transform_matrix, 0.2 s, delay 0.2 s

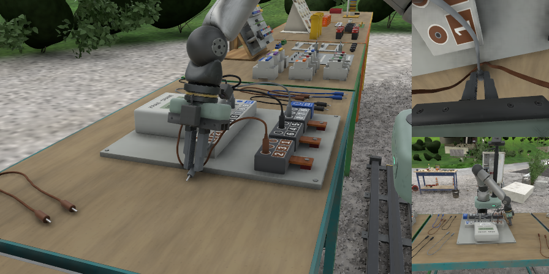R 500 208 828, 4 26 -97, -99 14 0, 12. Base. Camera 205 916 1170, 33 -88 -35, -94 -35 -1
matrix: -0.139 -0.990 0.038 0.500 -0.956 0.144 0.257 0.208 -0.260 -0.001 -0.966 0.828; gripper: 0.012
base: 0.000 0.000 0.000

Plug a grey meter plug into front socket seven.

matrix: -0.146 -0.989 0.032 0.500 -0.956 0.149 0.254 0.208 -0.256 0.007 -0.967 0.874; gripper: 0.000
